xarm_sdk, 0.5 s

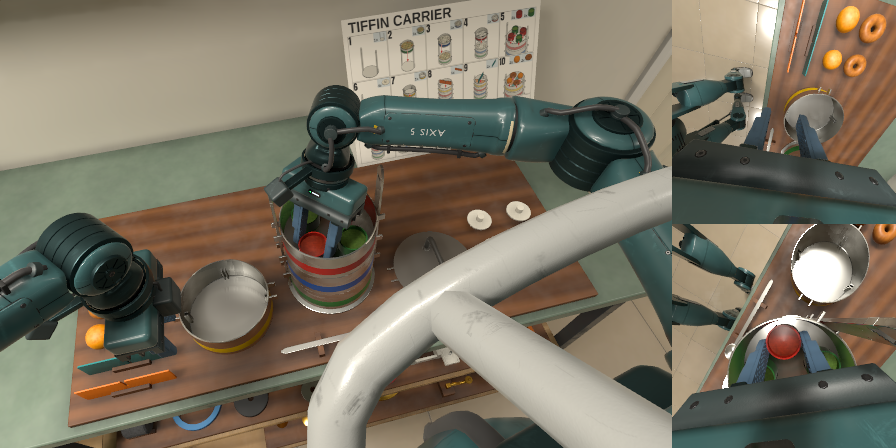R 467 17 181, -19 24 -95, 78 62 0, 44. L 397 247 195, 0 -1 -100, 99 -12 0, 36. Base. Camera 129 99 748, 52 -18 -83, -35 -94 -2
right.set_servo_cartesian([467.5, 17.5, 181.3, 179.7, -17.9, 128.5])
right.set_gripper_position(340)
left.set_servo_cartesian([397.2, 246.8, 195.1, 179.8, 0.5, 83.0])
left.set_gripper_position(281)
base.move(0.0, 0.0, 0.0)

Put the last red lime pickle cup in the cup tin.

right.set_servo_cartesian([468.3, 17.6, 175.0, 180.1, -18.1, 128.4])
right.set_gripper_position(456)
base.move(-0.2, -0.2, 0.0)
